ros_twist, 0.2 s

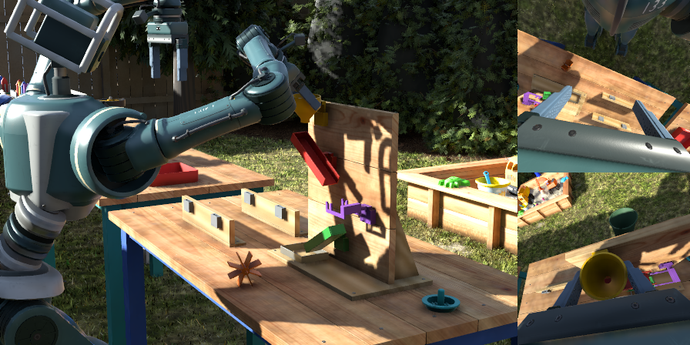R 575 -173 402, 72 -7 -69, -19 -98 -10, 71. L 298 3 471, 0 1 -100, 0 100 1, 110. Base. Camera -635 -1580 594, 59 78 -19, 80 -60 -1

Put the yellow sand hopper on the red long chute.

right_twist: {linear: {x: -0.003, y: 0.003, z: -0.016}, angular: {x: -0.16, y: 0.04, z: 0.01}}
right_gripper: {position: 0.061}
left_twist: {linear: {x: 0.000, y: 0.000, z: 0.000}, angular: {x: 0.00, y: 0.00, z: 0.00}}
left_gripper: {position: 0.110}
cmd_vel: {linear: {x: 0.000, y: 0.000}, angular: {z: 0.00}}
